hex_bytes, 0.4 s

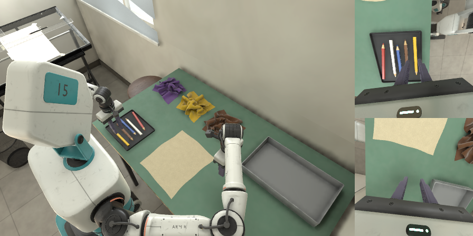R 137 887 461, 0 100 0, 67 0 74, 43. L -395 953 756, 0 100 1, -66 0 -75, 28. Base. Camera 1025, -6 76 65, 100 7 0

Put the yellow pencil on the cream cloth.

72F86F83A8017F98ECB3284D8498697ED8028ECC7F800800800
